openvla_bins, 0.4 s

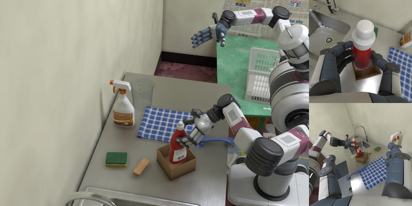R 256 -286 1735, -50 62 -61, -84 -16 52, 126, tips 0 -75 145, 23 74 147, 0 74 147, -23 74 147. L 107 138 1495, -79 55 27, -20 -65 73, 43, tips 0 31 145, 23 -26 146, 0 -30 147, -23 -27 147. Camera 1317, 2 -75 -66

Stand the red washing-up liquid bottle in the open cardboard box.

128 128 128 128 128 128 255 128 128 128 128 128 128 128 128 128 128 128 128 125 167 154 128 129 131 56 128 128 128 128 128 128 128 128 128 128 128 128
